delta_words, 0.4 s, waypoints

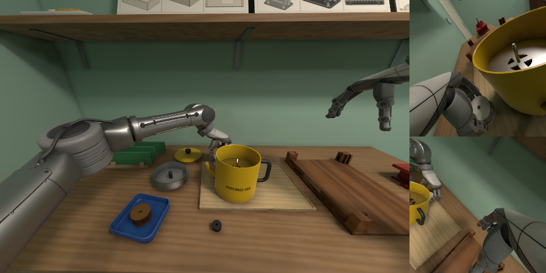R 433 118 380, 0 100 0, -24 0 97, 104, tips 9 -10 133, 25 112 135, 7 113 135, -11 113 131. L 71 342 525, 0 100 0, -97 0 -24, 48, tips 13 -17 134, 25 -82 135, 6 -81 135, -11 -44 65. Base. Head -14 24. Camera 409, 0 41 91, 100 0 0

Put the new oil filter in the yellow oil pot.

R right 0 L right 3 up 100 near 9 tipaway 0 close 15t500482497i499509499m500508498r500498496 B500500500 E499501
